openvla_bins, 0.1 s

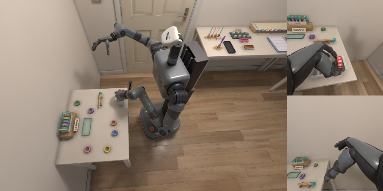R -332 -347 1144, -30 94 14, -95 -29 -11, 96, tips 17 -13 122, 29 106 123, 6 107 125, -18 107 121. L -191 -25 1231, -8 -12 99, 97 -22 5, 23, tips 17 -18 124, 26 -71 125, 6 -45 64, -14 -42 56. Base. Camera 1105, 3 -51 -86

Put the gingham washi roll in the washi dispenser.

128 128 128 128 128 128 255 128 128 128 128 128 128 128 128 128 128 128 128 127 127 130 128 128 128 21 128 128 128 128 128 128 128 128 128 128 128 128 128 128 128
